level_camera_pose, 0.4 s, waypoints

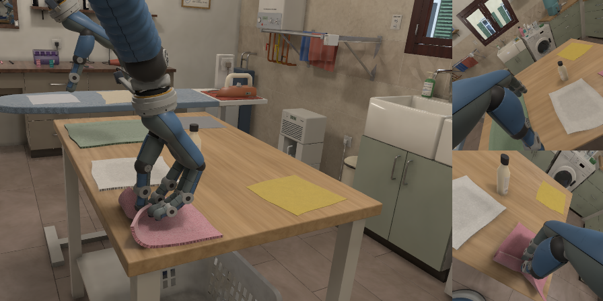R -141 399 805, -35 91 -21, 80 40 44, 0, tips 28 59 199, 37 84 201, 7 79 199, -22 81 194. L -364 220 1230, 0 100 0, -88 0 -48, 154, tips 26 17 196, 37 -167 198, 7 -168 200, -22 -169 194. Camera 448, 2 31 95, 100 -7 0
R465600451465591479580540544000t500500500i500500500m500500500r500500500 L409555557500600500412500452154t500500500i500500500m500500500r500500500

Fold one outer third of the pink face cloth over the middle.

R467601452460589478578546543000t501526491i499485494m501494497r500501500 L409555558500600500412500452154
